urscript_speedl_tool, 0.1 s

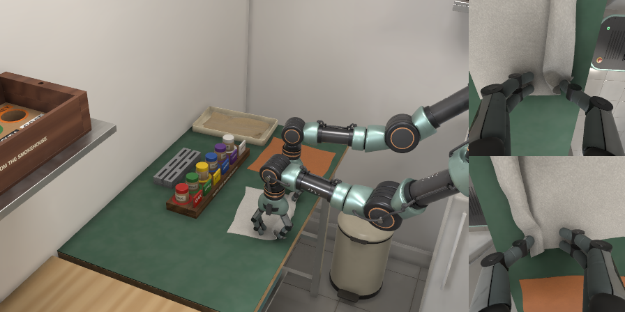R 189 1089 1475, -4 100 -4, -91 -2 42, 39, tips 0 -29 145, 12 27 147, -12 27 147. L 131 1088 1288, 1 100 8, 91 2 -42, 40, tips 0 29 146, 12 -28 147, -12 -28 147. Base. Camera 1106, 1 54 84, 100 -2 0

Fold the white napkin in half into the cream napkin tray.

speedl(in_tool([0.000, 0.000, 0.000, 0.00, 0.00, 0.00]), a=5) # right
rq_move(179) # right
set_thumb([0.000, 0.000, 0.000]) # right
set_index([0.000, 0.000, 0.000]) # right
set_middle([0.000, 0.000, 0.000]) # right
speedl(in_tool([0.000, 0.000, 0.000, -0.11, -0.02, 0.00]), a=5) # left
rq_move(175) # left
set_thumb([0.000, 0.000, 0.000]) # left
set_index([0.000, 0.000, 0.000]) # left
set_middle([0.000, 0.000, 0.000]) # left
set_base([0.000, 0.000, 0.00])
